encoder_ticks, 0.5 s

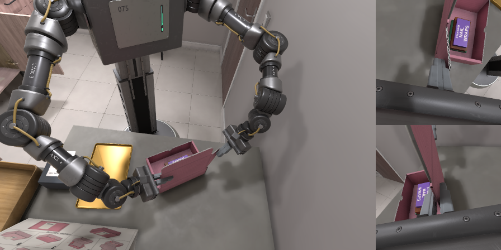R joints 63 35 -87 69 -30 40 43, 595 -114 160, 2 92 -39, 100 -3 -2, 8. L joints 80 26 -95 70 -55 20 44, 607 113 169, -4 -56 -83, -100 7 0, 0. Torso joints 865. Base. Camera 832 -240 874, -47 35 -81, 49 87 9
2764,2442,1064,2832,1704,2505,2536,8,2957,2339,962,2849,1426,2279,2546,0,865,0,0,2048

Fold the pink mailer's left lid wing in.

2737,2480,1074,2914,1756,2429,2487,0,2900,2396,998,3005,1497,2222,2611,0,865,0,0,2048
